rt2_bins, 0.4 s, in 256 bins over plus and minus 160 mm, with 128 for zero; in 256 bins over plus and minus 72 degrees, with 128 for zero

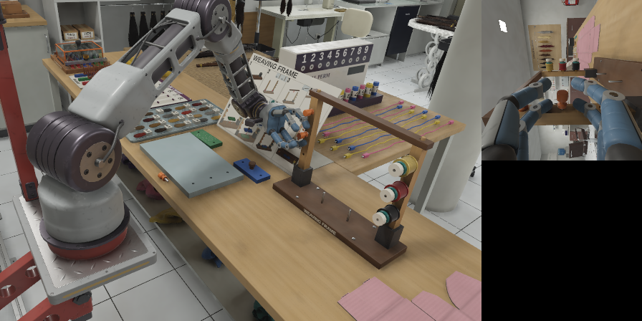R 834 -29 185, -5 -100 1, 0 -1 -100, 28, tips 18 -22 147, 18 22 147, -18 25 147, -18 -23 147. Base. Camera 119 -678 648, 54 67 -51, 81 -59 8

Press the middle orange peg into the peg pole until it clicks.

0 110 128 128 128 128 128 198 128 128 128 128 128 128 128 126 128 128 128 128 128 128 128
